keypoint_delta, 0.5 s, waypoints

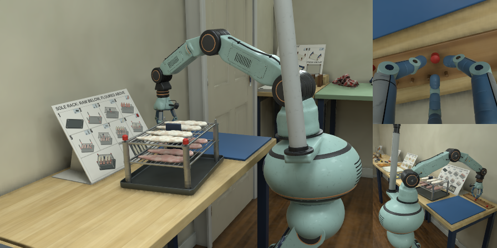R -120 441 1827, 0 100 -1, -97 0 -24, 31, tips 0 -24 147, 21 12 146, -21 12 147. Base. Camera 495, -1 23 97, 100 4 0

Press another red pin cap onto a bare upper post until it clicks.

R500528499493500499508500503t500505499i495497498m506497498 B500500500
